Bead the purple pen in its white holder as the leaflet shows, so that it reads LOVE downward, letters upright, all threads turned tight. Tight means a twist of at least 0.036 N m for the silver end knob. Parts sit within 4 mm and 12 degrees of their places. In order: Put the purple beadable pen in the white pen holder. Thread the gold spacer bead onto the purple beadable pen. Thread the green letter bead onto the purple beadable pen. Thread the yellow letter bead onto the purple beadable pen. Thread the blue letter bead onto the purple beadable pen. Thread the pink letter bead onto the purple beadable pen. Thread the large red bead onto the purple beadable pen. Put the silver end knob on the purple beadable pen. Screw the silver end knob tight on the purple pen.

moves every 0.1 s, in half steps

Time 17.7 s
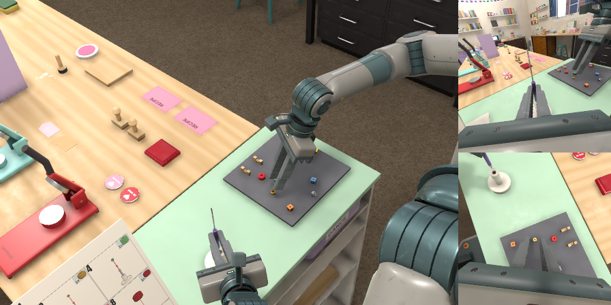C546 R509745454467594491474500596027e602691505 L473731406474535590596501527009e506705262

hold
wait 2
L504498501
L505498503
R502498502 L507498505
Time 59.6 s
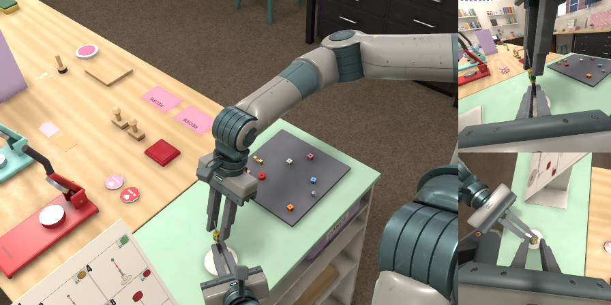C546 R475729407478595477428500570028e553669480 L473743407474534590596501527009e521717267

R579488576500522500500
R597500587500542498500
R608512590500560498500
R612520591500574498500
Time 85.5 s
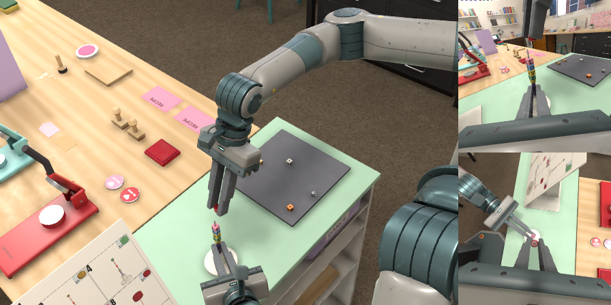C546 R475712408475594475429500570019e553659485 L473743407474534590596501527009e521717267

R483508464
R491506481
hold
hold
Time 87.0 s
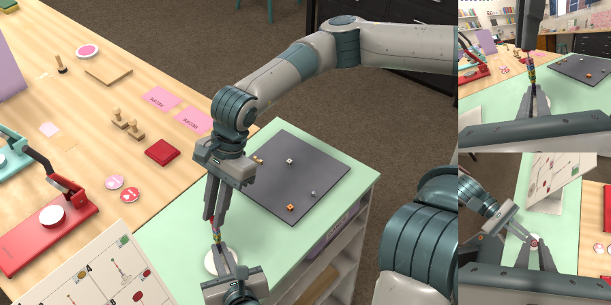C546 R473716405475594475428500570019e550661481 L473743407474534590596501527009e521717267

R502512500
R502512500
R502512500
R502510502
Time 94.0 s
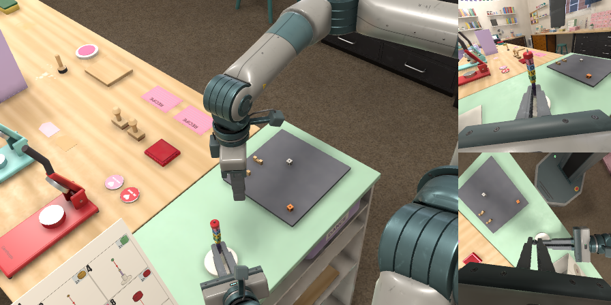C546 R486709415501600500500500400013e544636477 L473743407474534590596501527009e521717267

R425488438498474502500
R447492455498482502500
R466496471
R482498484
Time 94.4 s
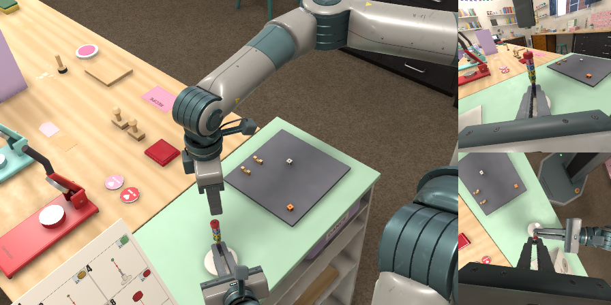C546 R475707407500600500513500401013e537636465 L473743407474534590596501527009e521718267

hold
R500498498500500502500
hold
hold
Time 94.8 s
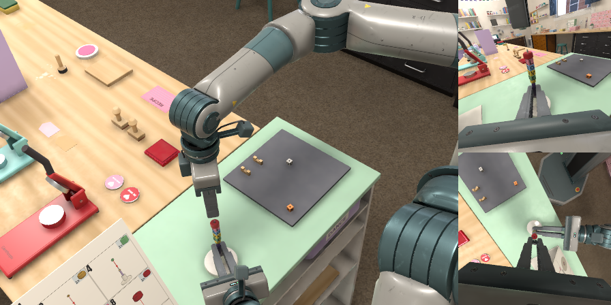C546 R474707406500600500513500401013e537636463 L473743407474534590596501527009e521718267

R502498502
hold
hold
R502498502
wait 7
R504498499
hold
hold
hold
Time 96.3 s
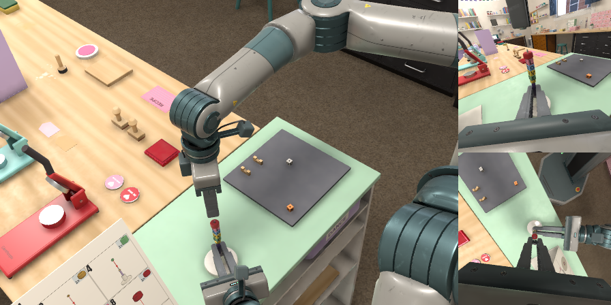C546 R474707406500600500513500401013e537636464 L473743407474534590596501527009e521718267

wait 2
R502500500
R504504499
R504508499
R504512499
R502512500
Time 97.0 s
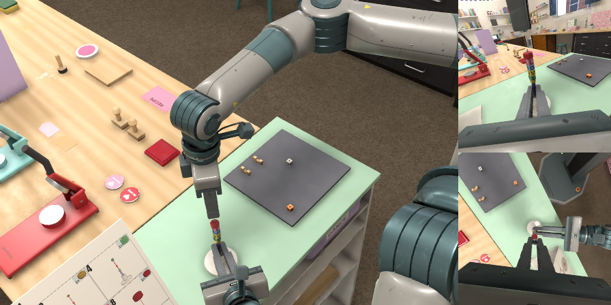C546 R474709406500600500513500401013e537637464 L473743407474534590596501527009e521718267

R502512500
R502510500
R504510499
R504510499
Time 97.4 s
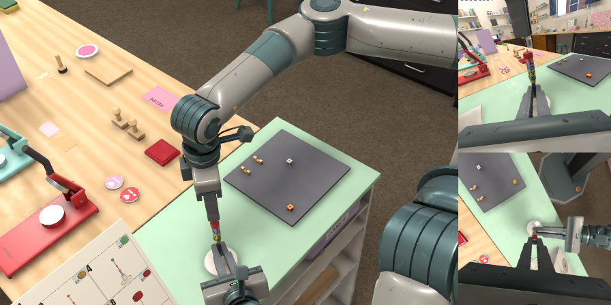C546 R474711406500600500513500401013e537638463 L473743407474534590596501527009e521718267

R504512499
R502512502
R502512502
R502512502
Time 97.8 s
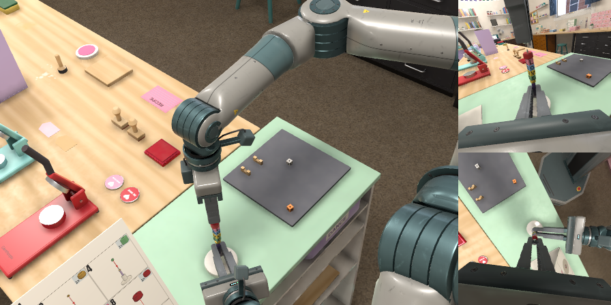C546 R474713406500600500513500401013e537639463 L473743407474534590596501527009e521718267

R504512499
R504510499
R504508499
R502508500
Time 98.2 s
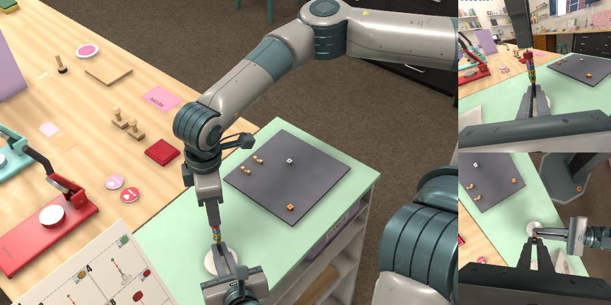C546 R474715406500600500513500401013e537641463 L473743407474534590596501527009e521718267

R502506500
R502506500
hold
R502502500
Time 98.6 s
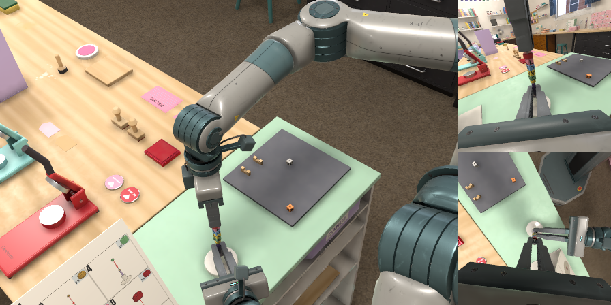C546 R474716406499600500513500401013e537641463 L473743407474534590596501527009e521718267

hold
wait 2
R504500501500522500504
R504500501500548500500
R504500501500586500500
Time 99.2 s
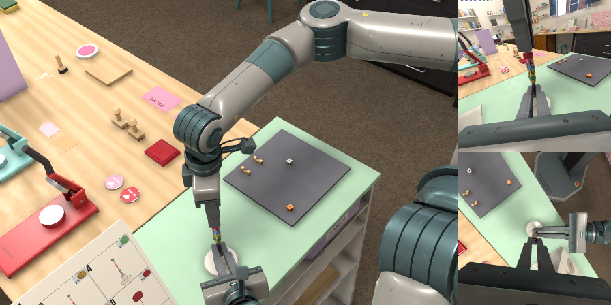C546 R474716406499600500499500400013e537641463 L473743407474534590596501527009e521718267

R502498500500616500500
R502498500500634500500
R502498500500642500500
R502498500500644500500
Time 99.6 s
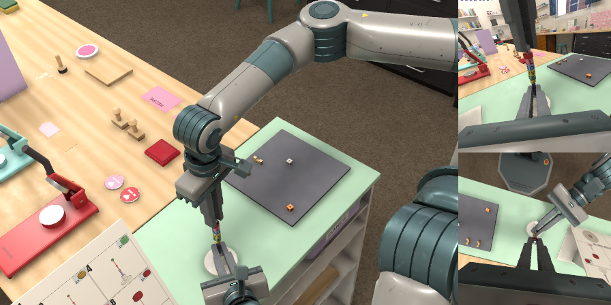C546 R474716406500600500432500426013e537641463 L473743407474534590596501527009e521718267

R504498501500646500500
R504498501500646500500
R504498499500646500500
R502498500500646500500
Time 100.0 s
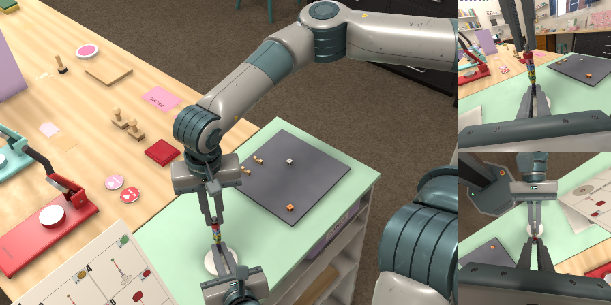C546 R474716406500600500400500499013e537642463 L473743407474535590596501527009e521718267

R502498500500646500500
R502498500500646502500
R502498500500646502500
R502498502498646502500
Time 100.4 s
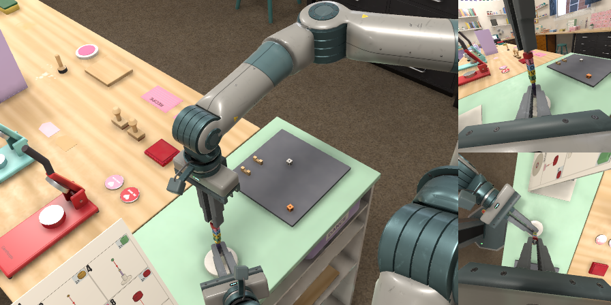C546 R474716406500600500431500572013e537642463 L473743407474534590596501527009e521718267

R504498501498646502500
R504498501498646502500
R504498499500646500500
R502498500500646500500
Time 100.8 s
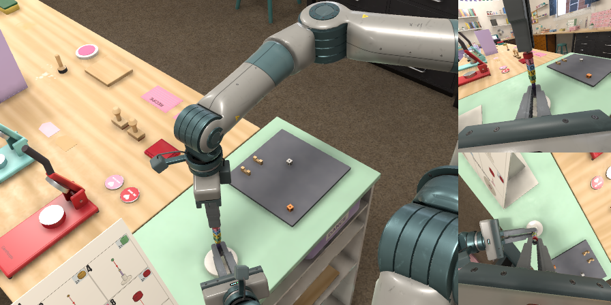C546 R474716406499600500505500600013e537643464 L473743407474534590596501527009e521718267

R502498500500646500500
R502498500500646500500
R502498502500646500500
R502498502500646500500
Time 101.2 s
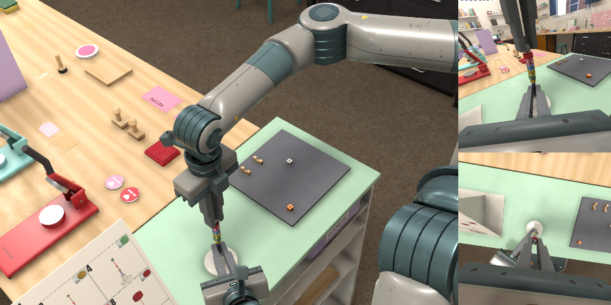C546 R474716406499600500576500565013e537643463 L473743407474534590596501527009e521718267

R502498502500646500500
R504498499500646500500
R504498499500642500500
R504498499500622500500
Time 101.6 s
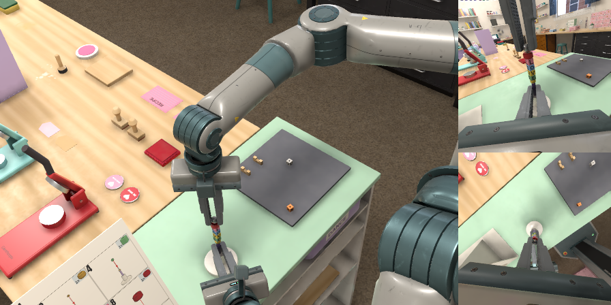C546 R474716406500600500599500490013e537644463 L473743407474535590596501527009e521718267

R502498500500596500500
R502498500500560500500
R502498500500532500500
hold
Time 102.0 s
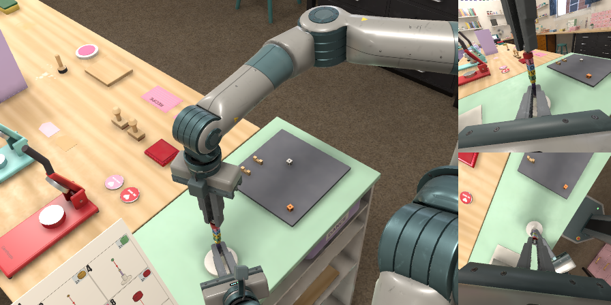C546 R474716406500600500590500457013e537644463 L473743407474534590596501527009e521718267

hold
hold
hold
R504498501500478500510
R504498501500452500500
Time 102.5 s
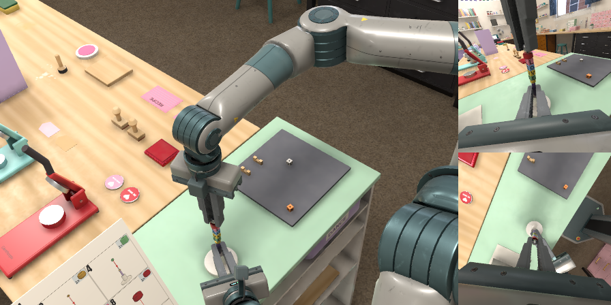C546 R474716406500600500592500461023e537644463 L473743407474534590596501527009e521718267

R504498501500414500500
R502498500500386500500
R502498500500366500500
R502498500500358500500
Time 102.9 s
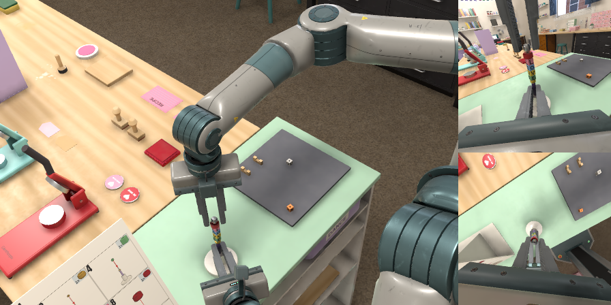C546 R474716406500600500598500522023e537644463 L473743407474534590596501527009e521718267

R502498500500354500500
R502498500500352500500
R502498500500352500500
R502498500500354500500
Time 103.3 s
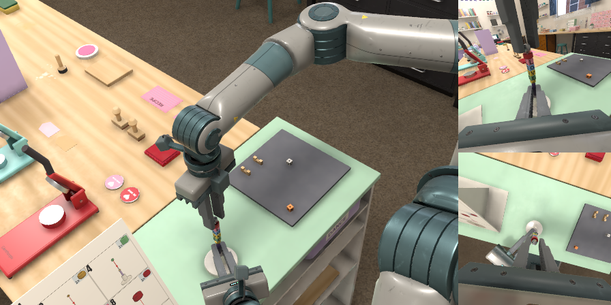C546 R474716406500600500550500586023e537643463 L473743407474534590596501527009e521718267

R504498499500354500500
R504498499500354500500
R504498501500352500500
R502498502500352500500
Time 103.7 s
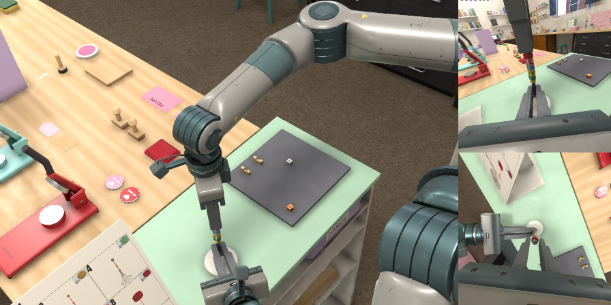C546 R474716406500600501471499596023e537642463 L473743407474534590596501527009e521718267

R502498502500352500500
R502498500500354500500
R502498500500354500500
R502498500500354500500
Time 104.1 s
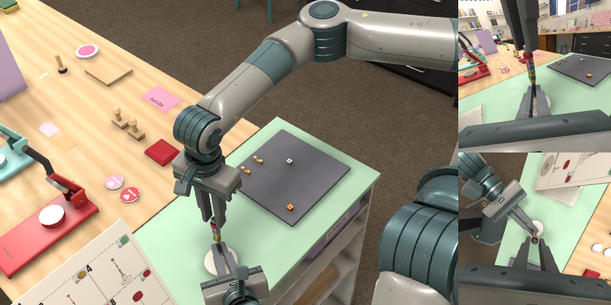C546 R474716406500600500410499544023e537641463 L473743407474534590596501527009e521718267

R502498500500354500500
R504498499500354500500
R504498499500352500500
R504498499500352500500
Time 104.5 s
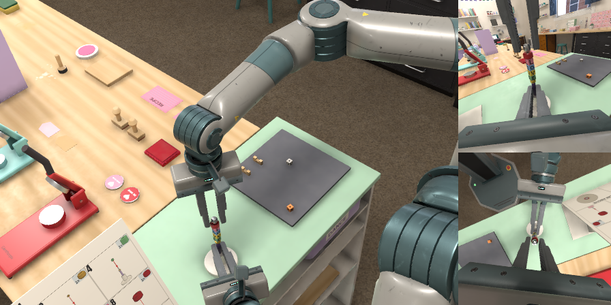C546 R474716406499600500407499465023e537641463 L473743407474534590596501527009e521718267

R502498502500352500500
R502498502502354500500
R502498502502354500500
R502498500502354500500
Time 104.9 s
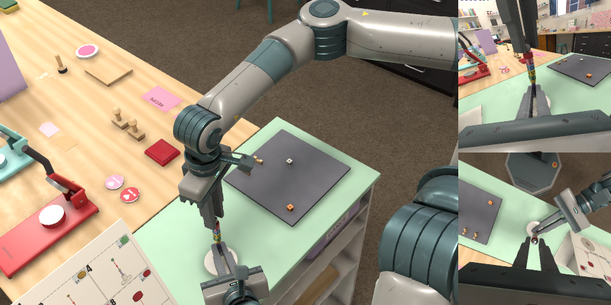C546 R474716406500600500462500407023e537640463 L473743407474534590596501527009e521718267

R504498499500352500500
R504498499500356500500
R504498499500376500500
R502498500500406500494
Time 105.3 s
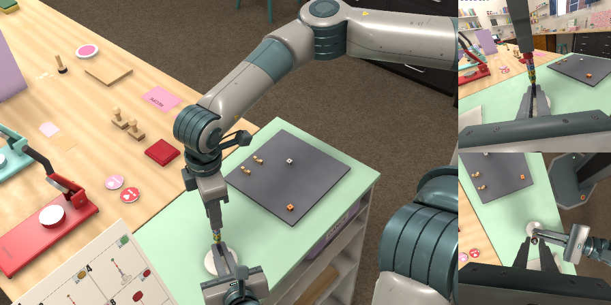C546 R474716406500600500537500407022e537640463 L473743407474534590596501527009e521718267

R502498500500462500500
R502498500500518500494
R504498501500574500500
R504498501500612500495
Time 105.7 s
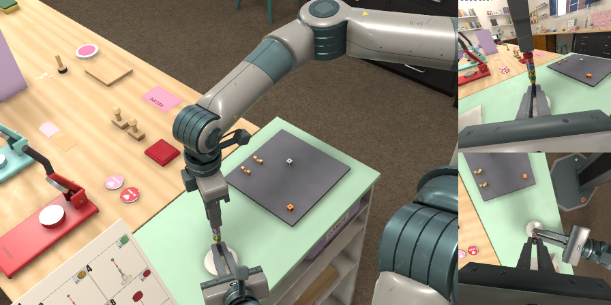C546 R474716406500600500527500404013e537640463 L473743407474534590596501527009e521718267

R504498501500634500500
R502498500500642500500
R502498500500646500500
R502498500500646500500
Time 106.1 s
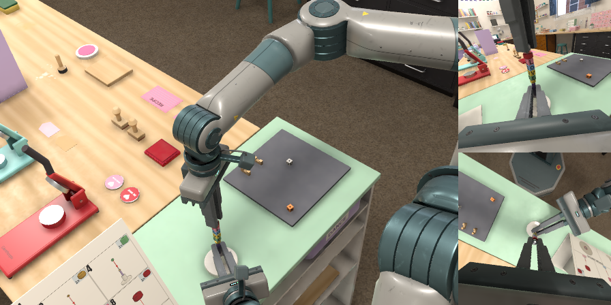C546 R474716406500600500451500413013e537640463 L473743407474534590596501527009e521718267

R502498500500646500500
R502498502500646500500e500510498
R504498501500648500500
R504498501500648502500
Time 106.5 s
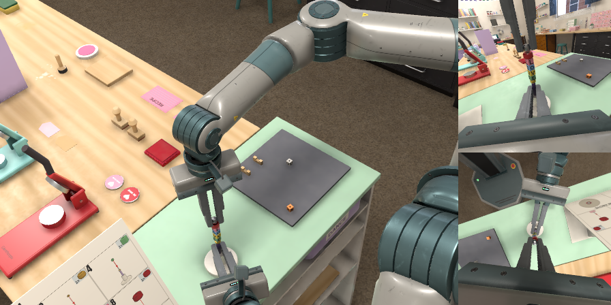C546 R474716406500600500403500477013e537641463 L473743407474535590596501527009e521718267

R502498500500648502500
R502498500500646500500
R502498500498646500500
R502498500498646500500
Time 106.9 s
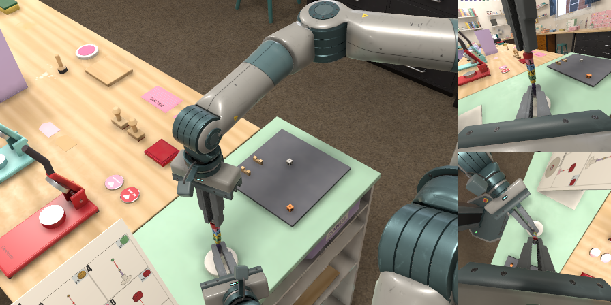C546 R474716406500600500417500555013e537641463 L473743407474534590596501527009e521718267

R502498500500648502500
R502498500500648500500
R502498500500648500500
R502498500500646500500
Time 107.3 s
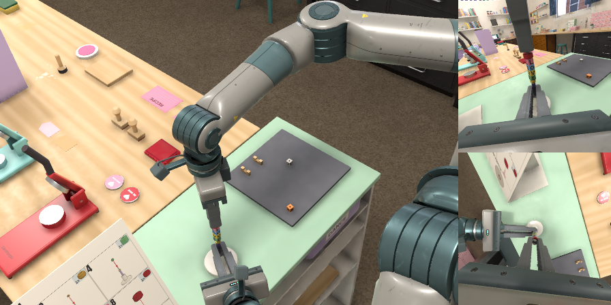C546 R474716406500600500484500599013e537642463 L473743407474534590596501527009e521718267

R504498501500646502500
R504498501500646502500
R504498501500648500500
R502498500500648500500
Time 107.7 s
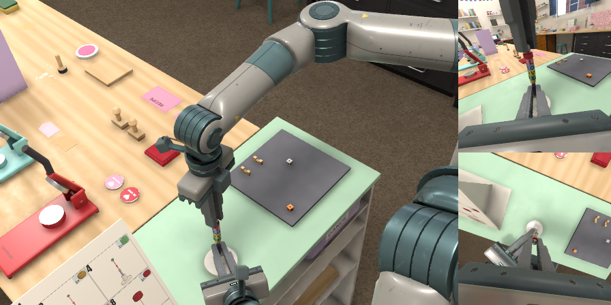C546 R474716406499600500561501579013e537642463 L473743407474534590596501527009e521718267

R502498500500648500500
R502498500500646500500e499512496
R504498499500646500500
R504496501500642500500
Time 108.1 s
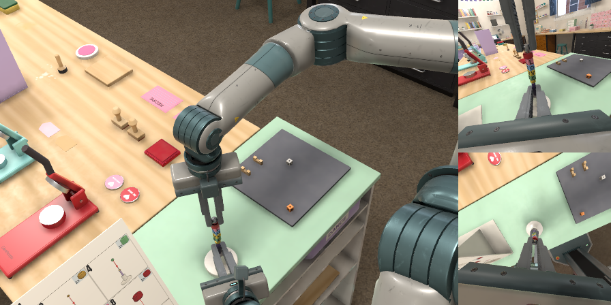C546 R474716406499600500600500509013e537643463 L473743407474534590596501527009e521717267

R504496501500624500500
R502496500500598500500
R502496500500562500500
hold
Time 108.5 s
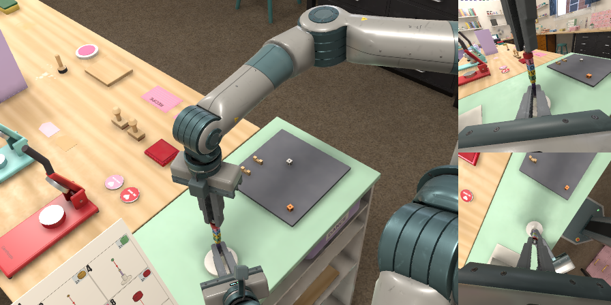C546 R474716406500600500591500458013e537644463 L473743407474534590596501527009e521717267

hold
hold
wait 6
R504494501500478500510
R504494501500452500500
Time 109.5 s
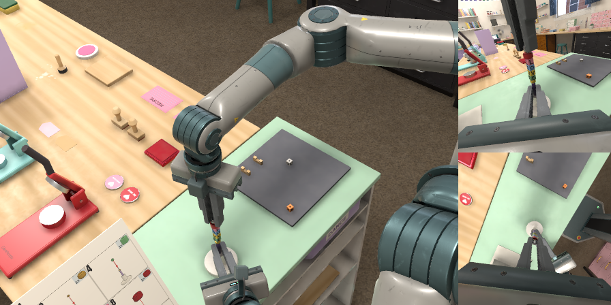C546 R474716406500600500591500458014e537644463 L473743407474534590596501527009e521717267

R504496501500414500500
R502498500500386500500
R502500500500366500500
R502498500500356500500
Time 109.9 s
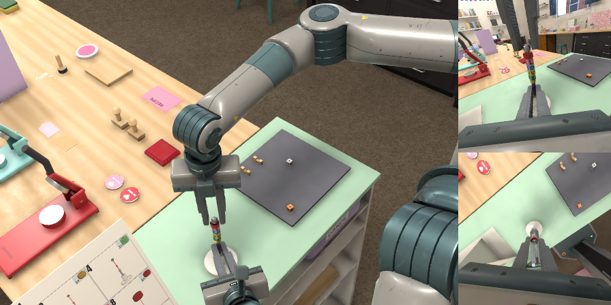C546 R474716406500600500599500512023e537643463 L473743407474534590596501527009e521717267

R502498500500354500500
R502498500500352500500
R502498500500354500500
R504498499500352500500
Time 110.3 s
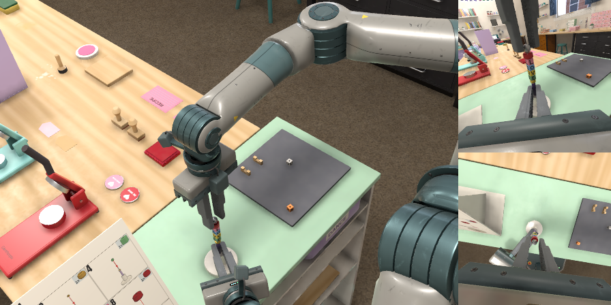C546 R474716406500600500559500581023e537642463 L473743407474534590596501527009e521717267

R504498501500354500500
R504498501500352500500
R502498502500354500500
R502498500500352500500
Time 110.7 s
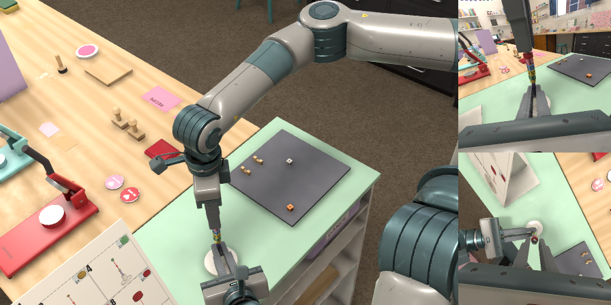C546 R474716406500600500481500598023e537642463 L473743407474534590596501527009e521717267

R502498500500354500500
R502498500500352500500
R504498499500354500500
R504498499500354500500
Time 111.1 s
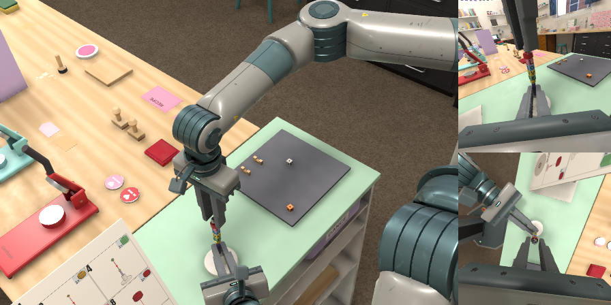C546 R474716406500600500415500553023e537641463 L473743407474534590596501527009e521717267

R504498499500354500500
R502498500500352500500
R502498500500352500500
R502498500500352500500
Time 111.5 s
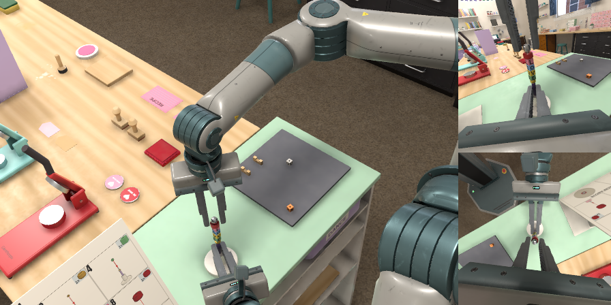C546 R474716406500600500403500474023e537641463 L473743407474534590596501527009e521717267

R502498502500354500500
R502498502500354500500
R502498502500354500500
R504498499502352500500
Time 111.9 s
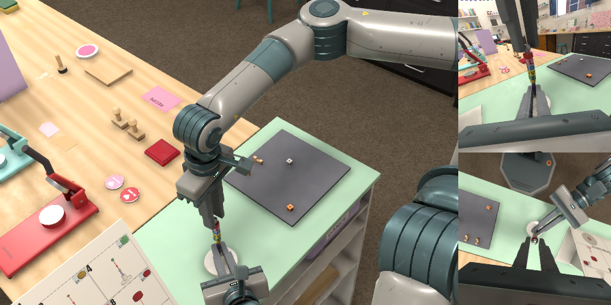C546 R474716406500600500453500412023e537640463 L473743407474534590596501527009e521717267

R504498499502352500500
R504498499502356500500
R502498500500376500500
R502498500500406500494
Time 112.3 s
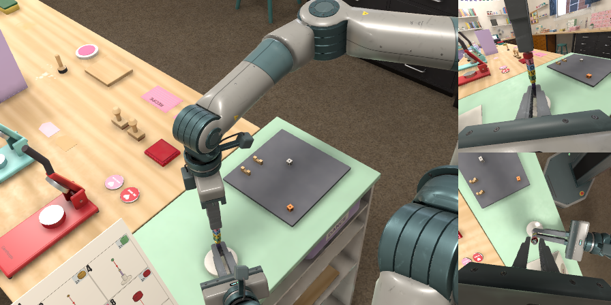C546 R474716406500600500530500405023e537640463 L473743407474534590596501527009e521717267

R502498500500462500500
R504498501500518500494
R504498501500574500500
R504498501500612502495
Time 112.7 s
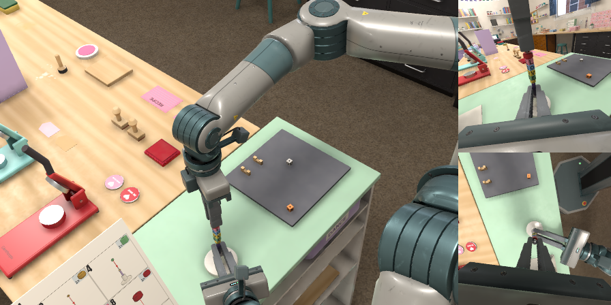C546 R474716406500600500535500406014e537640463 L473743407474534590596501527009e521717267

R502498500500634500500
R502498500500642500500
R502498500500646500500
R504498499500646502500
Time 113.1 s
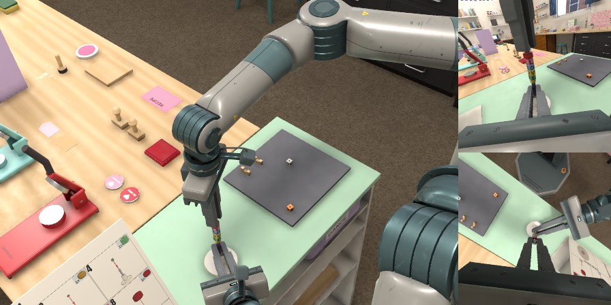C546 R474716406500600500460500408013e537640463 L473743407474534590596501527009e521717267

R504498499500646502500
R504498501498646500500
R502498502498648500500e502512502
R502498500498648500500
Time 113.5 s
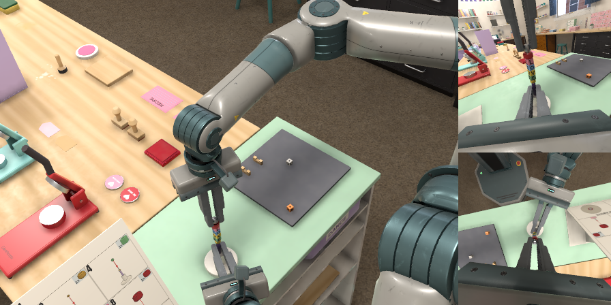C546 R474716406500600500406500467013e537640463 L473743407474534590596501527009e521717267

R502498500500648500500
R502498500500646500500
R502498500500646500500
R502498500500646502500
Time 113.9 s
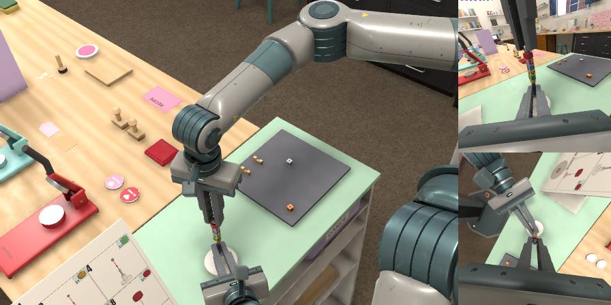C546 R474716406500600500411500546013e537641463 L473743407474534590596501527009e521717267

R502498500500648502500
R502498500500648502500
R504498499500648502500
R504498501500646500500
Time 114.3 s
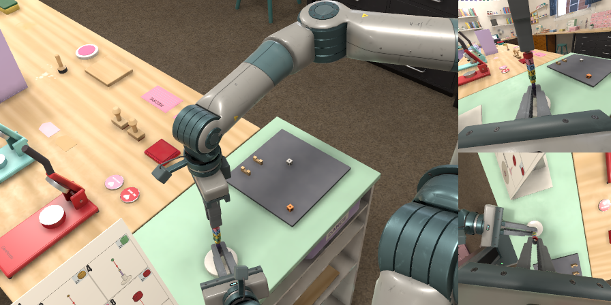C546 R474716406500600500474500597013e537642463 L473743407474534590596501527009e521717267

R504498501500646500500
R502498502500646500500
R502498502500648500500
R502498500500648500500
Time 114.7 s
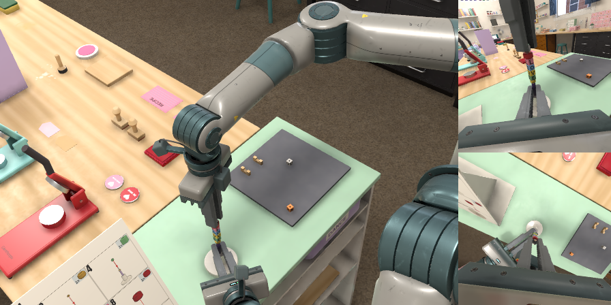C546 R474716406500600500553500585013e537642463 L473743407474535590596501527009e521717267

R502498500500648500500
R502498500500646500500
R504496501500646500500
R504496501500642500500
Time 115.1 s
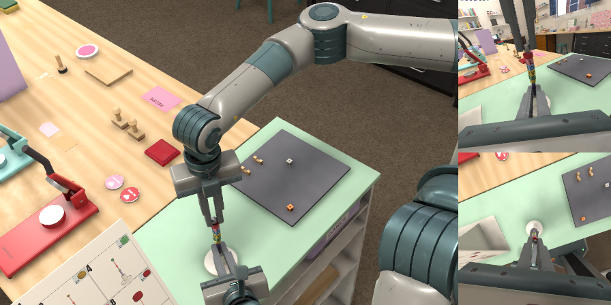C546 R474716406500600500598500519013e537643463 L473743407474535590596501527009e521717267

R504496501500624500500
R502496500500598500500
R502496500500562500500
hold
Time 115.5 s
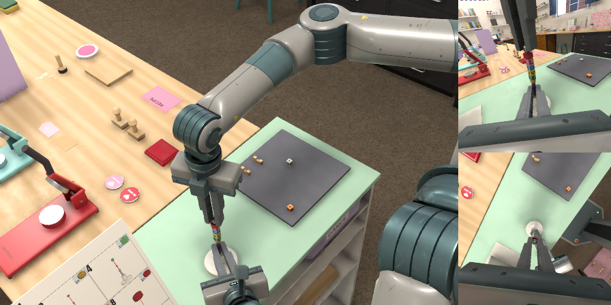C546 R474716406500600500592500460013e537643463 L473743407474535590596501527009e521717267

hold
hold
hold
hold
R504496499500478502510
